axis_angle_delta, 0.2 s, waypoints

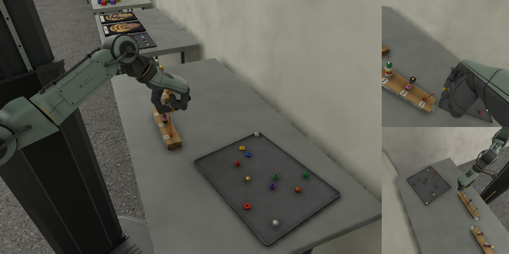R 98 350 137, 1 0 -100, 40 92 1, 1, tips 23 40 128, 25 68 131, 8 53 78, -13 51 69. Base. Camera 635 -65 594, -59 53 -61, 69 73 -3

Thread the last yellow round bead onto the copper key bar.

position: -1.8 -0.1 -1.2; rotation: -0.21 0.91 0.34 0.5; gripper: 0.0; thumb: 0.0 0.3 -0.1; index: 0.0 -0.3 -0.2; middle: 0.0 0.0 0.0; ring: 0.0 0.0 0.0
base: 0.0 0.0 0.0
